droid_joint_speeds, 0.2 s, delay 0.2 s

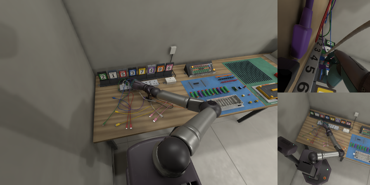R joints 61 102 69 97 78 11 103, 671 44 59, 96 6 -28, -2 99 13, 2, tips 13 35 105, 19 58 108, 7 46 62, -10 44 56, -22 42 51. Torso joints 684. Base. Camera 15 138 763, 60 -12 -79, -19 -98 0

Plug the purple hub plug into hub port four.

[0.01, -0.01, 0.04, 0.02, 0.03, -0.04, -0.01, 1.00, 0.002, -0.017, 0.016, -0.004, 0.018, 0.019, 0.000, 0.000, 0.000, 0.000, 0.000, 0.000, 0.000, 0.000, 0.000, 0.000, 0.000, 0.000, 0.00]
